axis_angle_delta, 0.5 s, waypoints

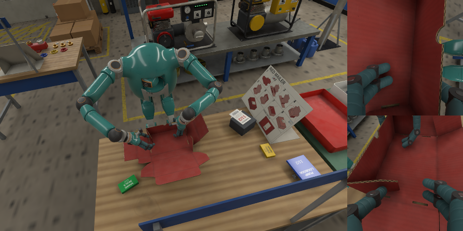R 537 -103 858, -17 68 -71, 97 24 0, 61, tips 0 -40 145, 12 38 146, -12 38 146. L 469 70 830, -33 -33 -89, -93 -4 36, 47, tips 0 33 146, 12 -33 147, -12 -29 144. Base. Camera 1245 -23 1812, -67 8 -73, 20 98 -8

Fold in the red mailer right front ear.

right position: -3.4 5.5 -0.8; rotation: -0.23 -0.06 0.97 13.0; gripper: 6.0; thumb: 0.0 0.2 0.1; middle: 0.0 0.0 0.0
left position: -0.1 0.1 -1.9; rotation: -0.09 0.99 0.04 2.2; gripper: 5.7; thumb: 0.0 -0.8 -0.1; middle: 0.0 -3.5 0.3
